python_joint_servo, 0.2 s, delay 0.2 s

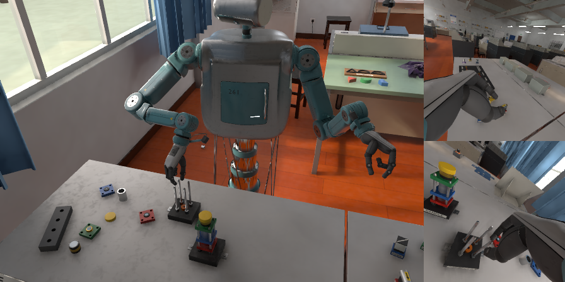R joints 43 45 -62 121 18 -95 95, 448 -221 949, 6 9 -99, 85 -53 0, 11, tips 15 28 125, 16 65 125, 6 43 74. L joints 15 20 20 122 3 -79 79, 513 447 1098, 76 -20 -62, -26 -97 0, 11, tips 15 -28 124, 15 -66 125, 6 -44 74. Torso joints 393. Base. Camera 1396 92 1770, -82 -15 -55, -16 99 -4
right.servo_j([0.750, 0.793, -1.075, 2.116, 0.311, -1.652, 1.660])
right.gripper.move(0.011)
right.move_thumb(0.015, 0.028, 0.125)
right.move_index(0.016, 0.065, 0.125)
right.move_middle(0.006, 0.043, 0.074)
left.servo_j([0.254, 0.341, 0.341, 2.130, 0.047, -1.376, 1.382])
left.gripper.move(0.011)
left.move_thumb(0.015, -0.028, 0.124)
left.move_index(0.015, -0.066, 0.125)
left.move_middle(0.006, -0.044, 0.074)
torso.move(0.393)
base.move(0.000, 0.000, 0.000)

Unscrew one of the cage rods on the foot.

right.servo_j([0.636, 0.794, -1.016, 2.161, 0.193, -1.666, 1.920])
right.gripper.move(0.010)
right.move_thumb(0.015, 0.029, 0.124)
right.move_index(0.015, 0.065, 0.125)
left.gripper.move(0.012)
left.move_middle(0.007, -0.044, 0.074)
